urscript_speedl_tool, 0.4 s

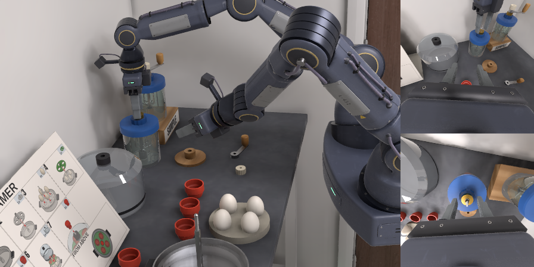R -225 790 1664, 0 100 0, 1 0 100, 47. L -77 749 1457, -64 53 55, 65 0 76, 46. Base. Camera 951, -3 47 88, 100 7 0

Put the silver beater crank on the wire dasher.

speedl(in_tool([-0.074, -0.001, -0.088, 0.00, 0.00, -0.28]), a=5) # right
rq_move(153) # right
speedl(in_tool([0.000, 0.000, 0.000, 0.00, 0.00, 0.00]), a=5) # left
rq_move(147) # left
set_base([0.000, 0.000, 0.000])
